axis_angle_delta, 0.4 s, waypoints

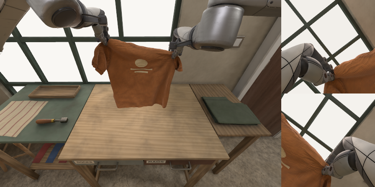R 627 -137 1289, 50 4 -87, 86 7 50, 0, tips 17 42 136, 20 58 136, 8 57 137, -11 51 132. L 627 137 1343, 50 -4 -87, -86 8 -50, 0, tips 17 -43 135, 26 -55 136, 6 -54 136, -12 -51 131. Base. Head 0 39. Camera 141 -1 1473, 78 0 -63, 0 -100 0

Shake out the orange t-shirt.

right position: 0.7 0.2 -0.7; rotation: 0.37 -0.36 0.85 0.1; thumb: 0.5 3.5 -1.7; index: 0.2 -2.0 -0.9; middle: -0.2 -1.3 -0.7
left position: 0.8 0.2 -0.8; rotation: -0.39 0.92 0.03 0.5; thumb: 0.4 -3.3 -1.6; index: -0.5 2.0 -0.9; middle: 0.0 1.0 -0.6; ring: 0.0 0.0 0.0
base: 0.1 0.0 0.0
